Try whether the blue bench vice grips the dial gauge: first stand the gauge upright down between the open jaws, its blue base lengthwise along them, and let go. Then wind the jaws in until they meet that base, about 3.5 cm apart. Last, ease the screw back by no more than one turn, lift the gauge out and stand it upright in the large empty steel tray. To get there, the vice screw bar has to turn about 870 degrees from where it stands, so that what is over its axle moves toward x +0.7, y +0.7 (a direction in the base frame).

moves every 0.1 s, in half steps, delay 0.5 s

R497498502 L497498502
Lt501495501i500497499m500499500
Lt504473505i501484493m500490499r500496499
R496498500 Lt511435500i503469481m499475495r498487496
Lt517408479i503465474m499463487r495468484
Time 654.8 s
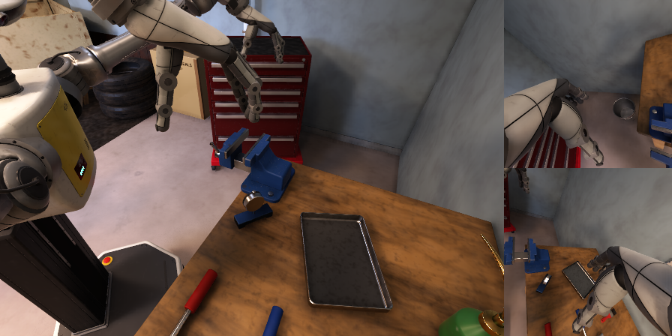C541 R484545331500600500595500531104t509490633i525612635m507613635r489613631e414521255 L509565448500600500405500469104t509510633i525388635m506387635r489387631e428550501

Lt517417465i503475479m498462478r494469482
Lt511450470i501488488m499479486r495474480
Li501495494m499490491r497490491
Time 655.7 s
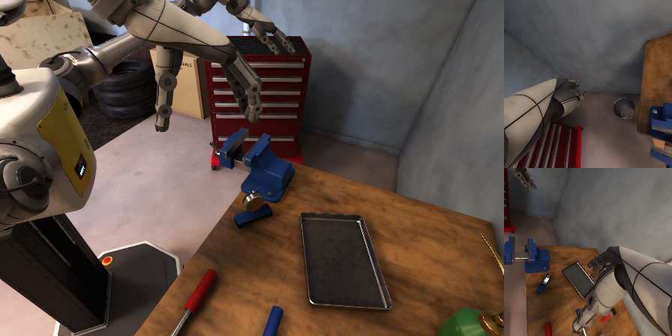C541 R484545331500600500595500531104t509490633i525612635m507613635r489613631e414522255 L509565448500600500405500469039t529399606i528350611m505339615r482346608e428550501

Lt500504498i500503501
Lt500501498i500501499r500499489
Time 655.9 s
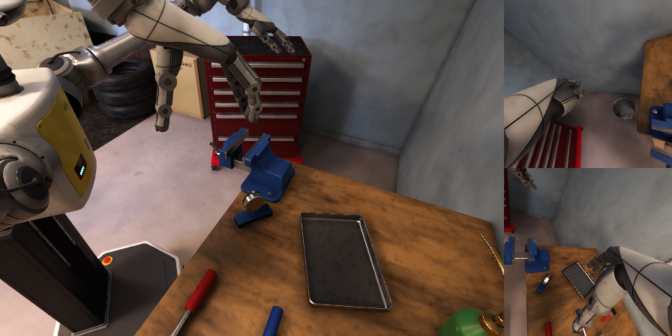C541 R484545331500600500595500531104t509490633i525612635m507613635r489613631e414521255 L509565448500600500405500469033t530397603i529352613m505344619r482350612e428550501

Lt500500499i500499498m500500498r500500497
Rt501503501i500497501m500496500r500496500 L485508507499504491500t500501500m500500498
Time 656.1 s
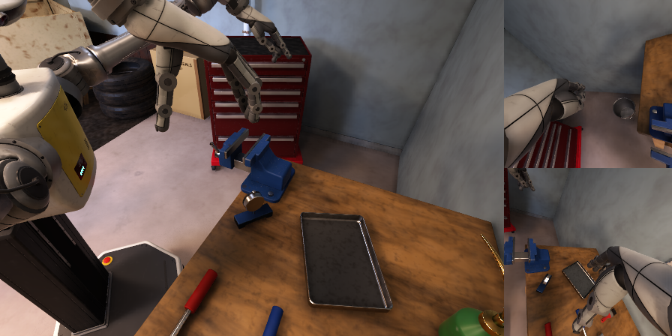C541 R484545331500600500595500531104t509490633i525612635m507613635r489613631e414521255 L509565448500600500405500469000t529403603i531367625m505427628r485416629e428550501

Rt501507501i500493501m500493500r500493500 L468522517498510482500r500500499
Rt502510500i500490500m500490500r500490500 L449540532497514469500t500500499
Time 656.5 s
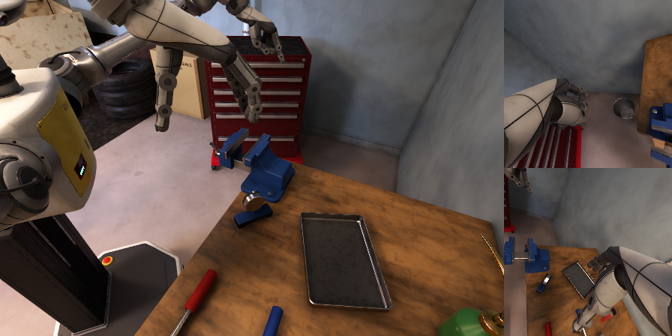C541 R484545331500600500595500531104t509490633i525612635m507613635r489613631e414521255 L509565448500600500405500469000t527414603i531384633m505456572r490459565e428550501

Rt501509500i500491500m500489500r500490500 L419562537493524452500t500500499
Rt502510500i500491500m500489500r500489500 L426564532495526451500
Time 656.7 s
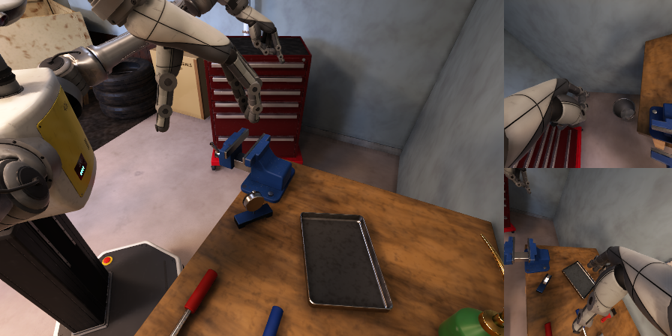C541 R485545331500600500595500531104t509491633i525612635m507612635r489612631e414521255 L508565449502600500405502470000t527415603i530385634m505456571r490460564e427551503

Rt502510500i500490500m500490500r500489500 L435566529495526451500
Rt502510500i500489500m500490500r500489500 L445570525496524453500e355598537
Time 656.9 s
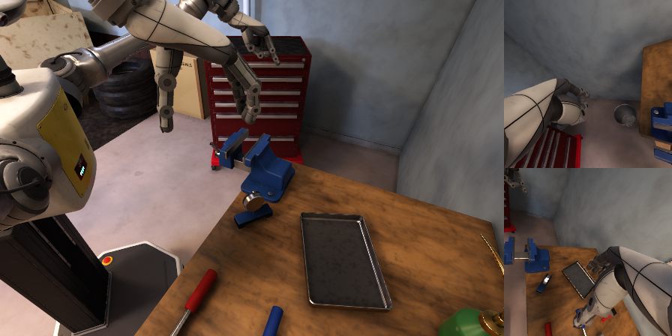C541 R485545331500600500595500531095t510495634i525606636m506607635r489607631e414521255 L506568450509600500404508474000t527415603i530385634m505456571r490460564e421556511

Rt501508500i500495500m500495500r500495500 L452576521496522455500e368586519
Rt500503500i500495500m500496500r500496500 L453586511496522460500e382612501
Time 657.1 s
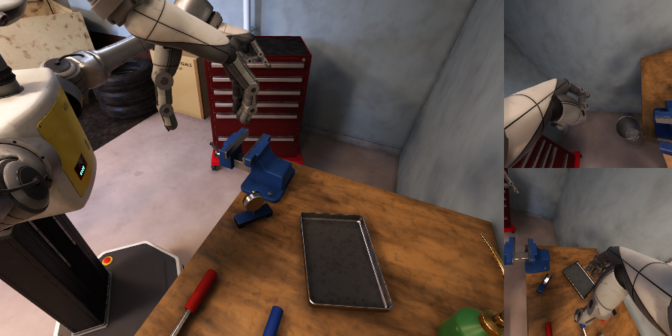C541 R484545331500600500595500531079t511503634i525598635m506599635r489599631e414522255 L497575456529596496406528483000t527415603i530385634m506456570r489459563e409565522

Rt500503500 L447598498495522463500e392658476
Rt500503500i500497500m500498500 L439604486496520464500
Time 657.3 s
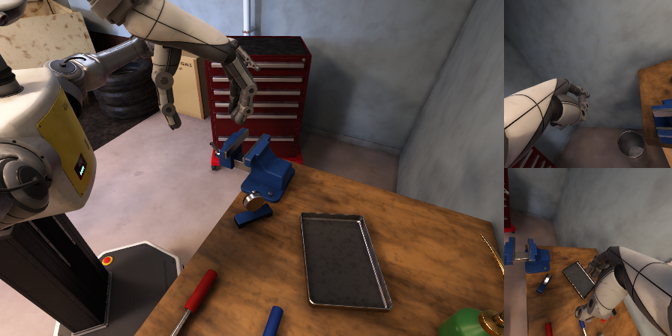C541 R484545331500600500595500531066t512509634i525592635m506591635r489592631e414522254 L490581459545589491411544490000t527415603i530385634m506456570r489459563e394576530

Rt500499500i500499500 L431606470498518466500
Rt500501500 L427600451496516467500
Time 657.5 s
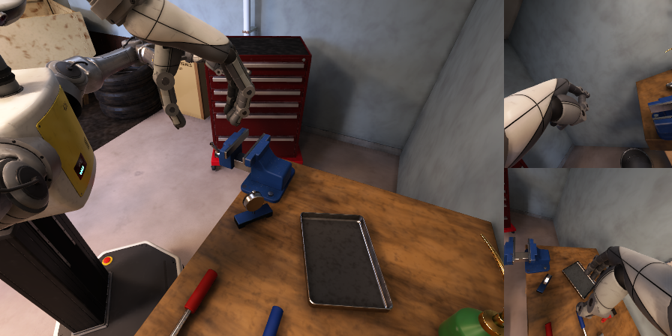C541 R484545331500600500595500531056t513514634i525587635m506587635r489587631e414521254 L486586461556582487417556495000t527415603i530385634m506456570r489459563e379586534

L428592434495514470500
Rt500501500 L432584422497514473500
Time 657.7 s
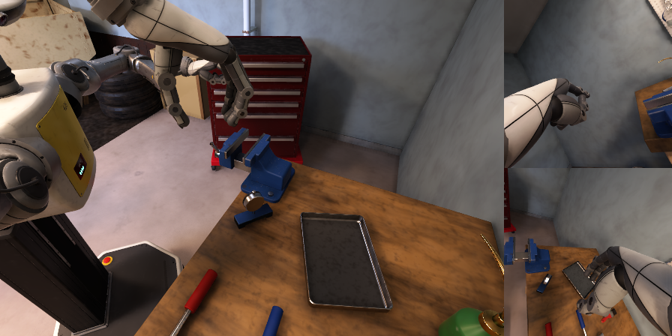C541 R484545331500600500595500531047t513519634i525583635m506582635r489583631e414522255 L481596463569570480429570502000t527415602i530385634m506456570r489459563e367596535

L442578411498514475500
L452576405497512476500
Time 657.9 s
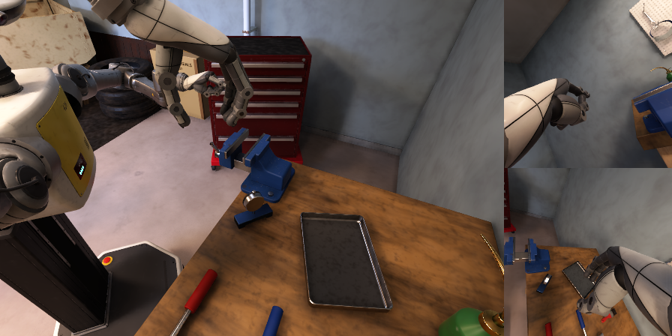C541 R484545331500600500595500531044t514521634i525580635m506581635r489581631e414521255 L475606461575560474439579506000t527415602i530385634m506456570r489459563e355615530

L469576406497512481500
L485574412498510485500
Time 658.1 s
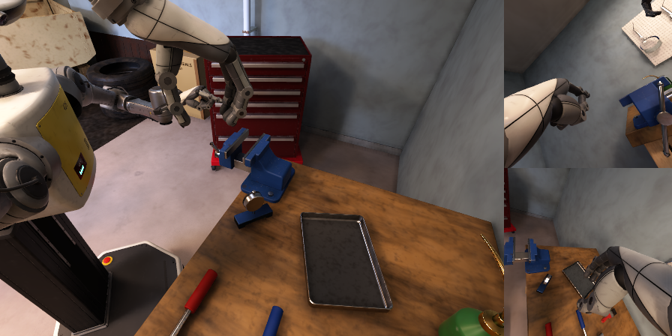C541 R484545332500600500595500531044t514520634i525580635m506581635r489581631e414521255 L467616456580550469449586509000t527415602i530385634m506456570r489459563e343637517

L495562432497508488500
L498546452497506492500
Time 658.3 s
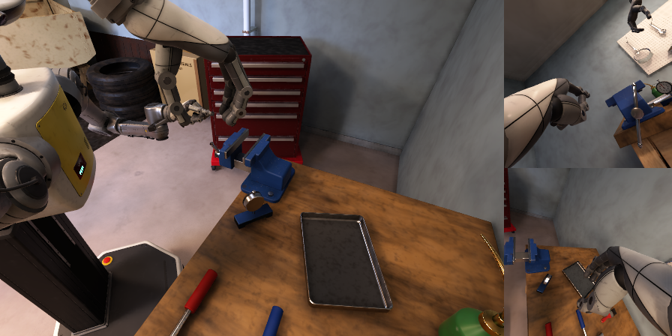C541 R484545331500600500595500531043t514521634i525580635m506581635r489581631e414521255 L460624448584542464459591510000t527415602i530385634m506456570r489459563e333655498

L500526474500506496500
hold
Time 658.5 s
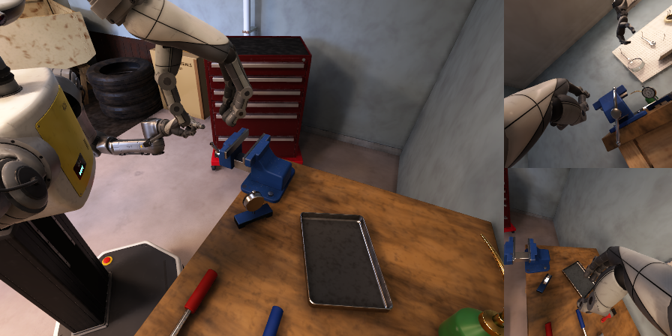C541 R484545331500600500595500531043t514521634i525580635m506581635r489581631e414521255 L455632438586534461468594511000t527415602i530385634m506456570r489459563e325666475

hold
hold
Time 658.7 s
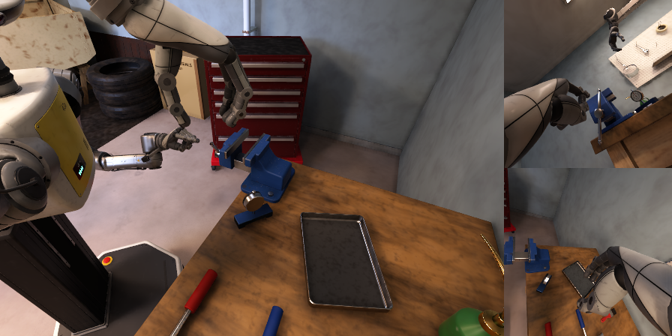C541 R484545331500600500595500531043t514521634i525580635m506581635r489581631e414521255 L453639429586529458474596512000t527415602i530385634m506456570r489459563e322671458

hold
hold
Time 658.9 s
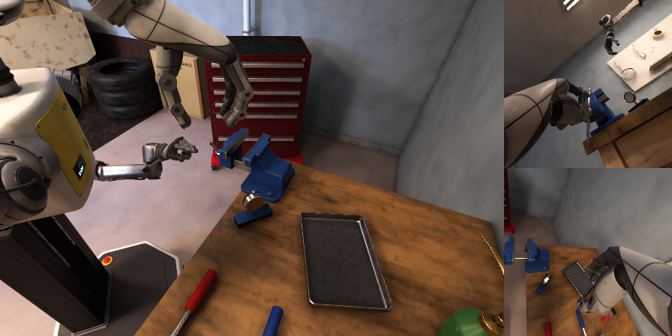C541 R484545331500600500595500531043t514521634i525580635m506580635r489581631e414521255 L453644423586525457477597511000t527415602i530385634m506456570r489459563e322672449

R497496502 L497498502
R495496503
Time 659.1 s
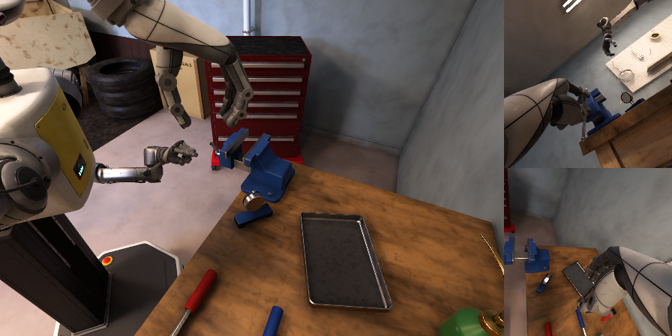C541 R484545331500600500595500531043t514521634i525580635m506581635r489581631e414521255 L453645422586524455479597511000t527415602i530385634m506456570r489459563e323672448

hold
hold
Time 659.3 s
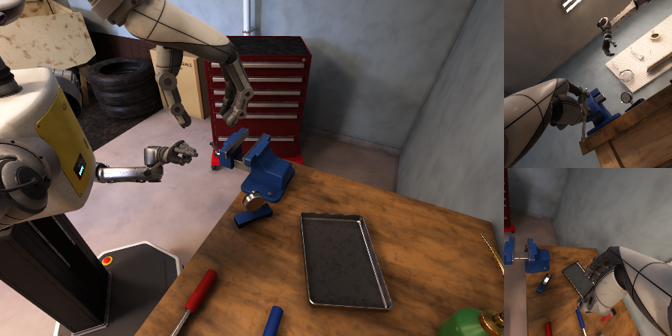C541 R484545331500600500595500531043t514521634i525580635m506581635r489581631e414521255 L453645422586525455478597511000t527415602i530385634m506456570r489459563e323672448

hold
hold
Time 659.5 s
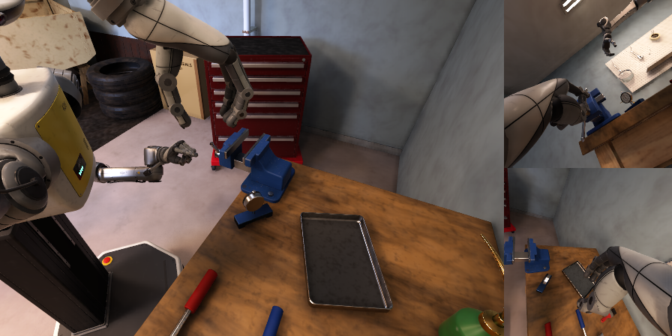C541 R484545331500600500595500531043t514521634i525580635m506580635r489581631e414521255 L453645422586525455478597512000t527415602i530385634m506456570r489459563e323672449

R497500502503502501500
R495504503508506505500
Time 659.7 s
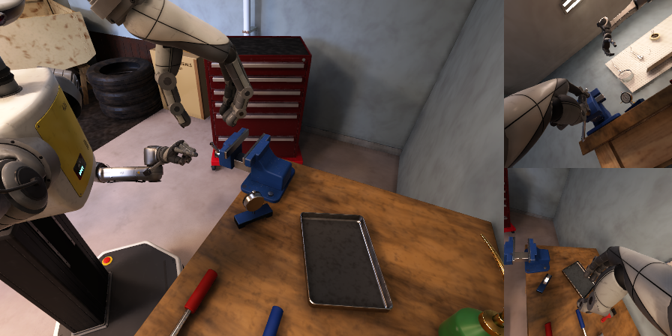C541 R484545331500600500595500531043t514521634i525580635m506581635r489581631e414521255 L453645422586525455478597512000t527415602i530385634m506456570r489459563e323672449

R495508503514510508500
R495514503521514511500
R496520505527518516500
R497524507533522522500
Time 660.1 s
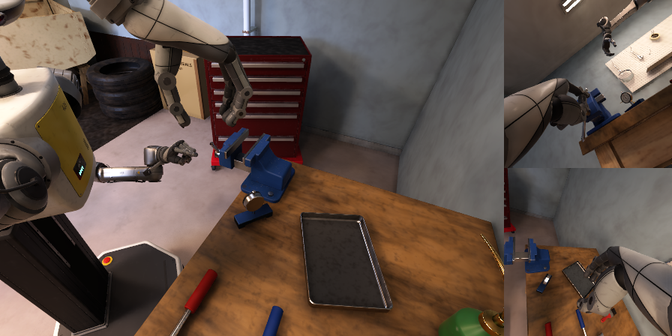C541 R484545331500600500595500531043t514521634i525580635m506581635r489581631e414521255 L453645422586525455478597512000t527415602i530385634m506456570r489459563e323672449

R495526510538526526500
R495528515541528531500
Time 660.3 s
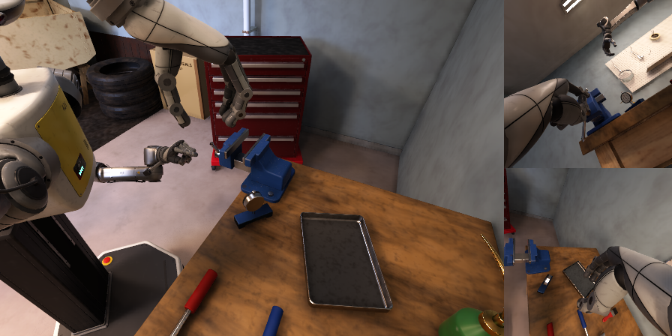C541 R484545331499600502596501529043t514521634i525580635m506580635r489581631e414522254 L453645422586525455478597512000t527415602i530385634m506456570r489459563e323672449

R494530520545530538500
R493532523547534544500
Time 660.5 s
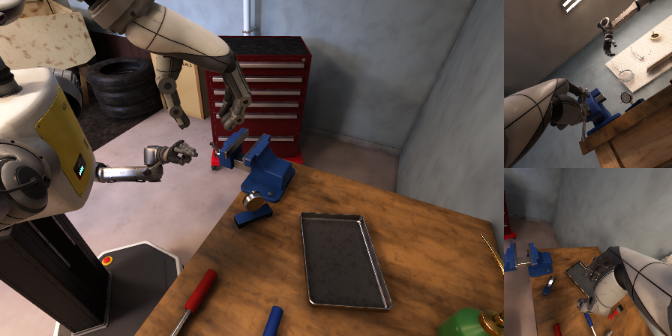C541 R484547332495599510597502525043t514521634i525580635m506580635r489581631e415524253 L453645422586525455478597512000t527415602i530385634m506456570r489459563e323672449

R492534529548536550500
R492536536548536557500e539578483
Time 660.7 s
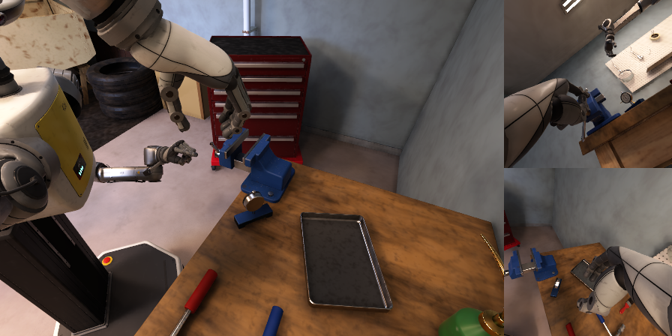C541 R483550333489597522598507518043t514521634i525580635m506580635r489581631e417528250 L453645422586525455478597512000t527415602i530385634m506456570r489459563e323672449

R489536542547536567500e547586489
R486534549544534574500e554592496
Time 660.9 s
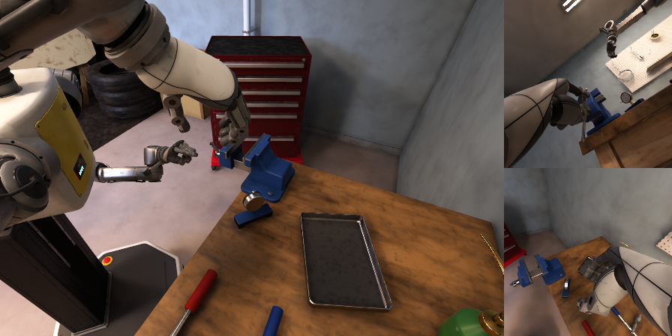C541 R483552334484593534599513511043t514521634i525580635m506580635r489581631e420534247 L453645422586525455478597512000t527415602i530385634m506456570r489459563e323672449

R485536555540534581500e559598503
R482540561531530587500e566600515
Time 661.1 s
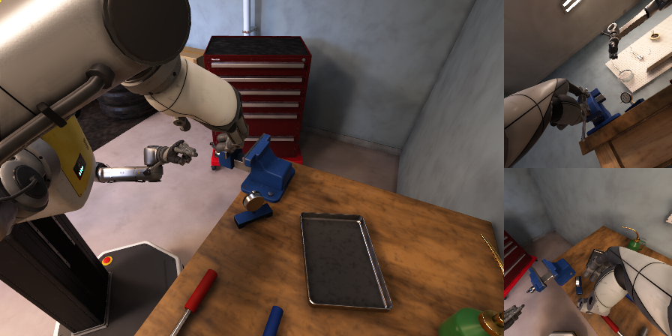C541 R482555338474579556595530501043t514521634i525580635m506580635r489581631e423542244 L453645422586525455478597512000t527415602i530385634m506456570r489459563e322672449

R483554570517522584500e578594534
R489568576498508565500e586574547
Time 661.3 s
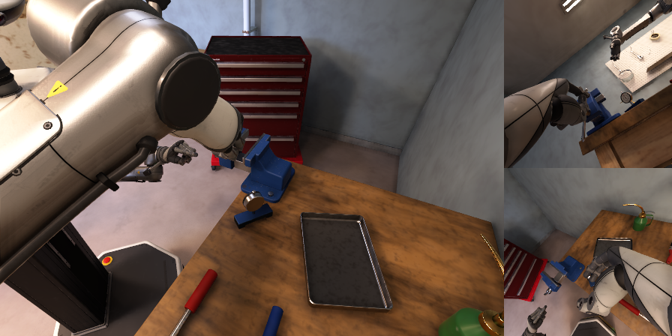C541 R481558341470566568590544497043t514521634i525580635m506580635r489581631e427550242 L453645422586525455478597512000t527415602i530385634m506456570r489459563e322672449

R495576571480496539500e587538559 L497500502
R497576563470490519500e581512560
